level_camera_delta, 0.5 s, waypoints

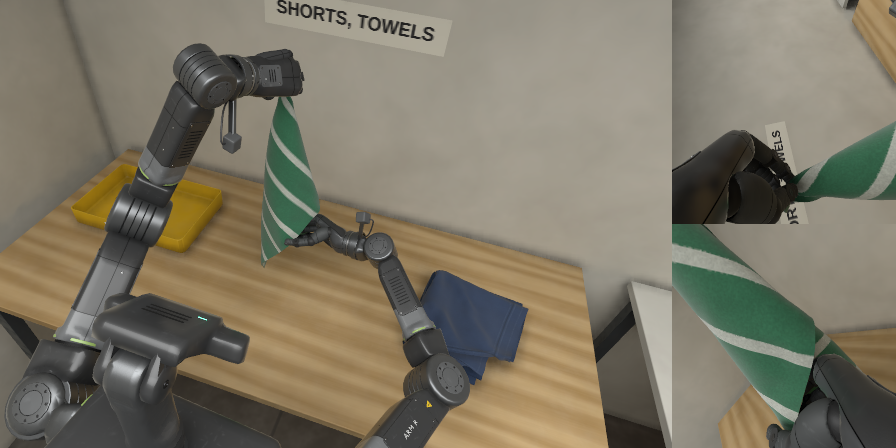R -56 733 719, -95 22 -21, -21 0 98, 23, tips 15 30 124, 21 66 125, 4 69 125, -13 67 122, -27 69 109. L -73 389 785, -4 48 88, -99 12 -11, 0, tips 20 -47 122, 21 -60 127, 4 -49 122, -13 -50 122, -28 -51 109. Base. Camera 1010, 5 69 72, 100 -8 0

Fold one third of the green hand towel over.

R500500500500500500499t500502500i500499500m500499500r500495500l500495500 L500500500t501469481i497527488m501503498r500500500l500500500 B500500500
